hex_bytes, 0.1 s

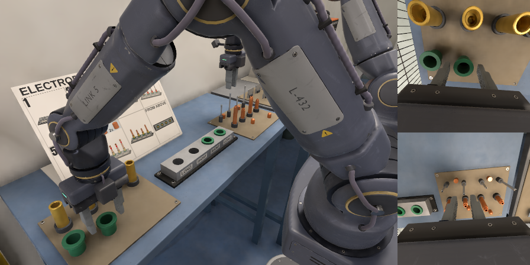R 127 307 904, 0 100 0, 63 0 77, 26. L -196 406 344, 0 100 0, 64 0 77, 56. Base. Camera 448, 0 50 86, 100 0 0

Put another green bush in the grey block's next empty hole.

800800800800800800C328027FC7FF800800800BF7800800800
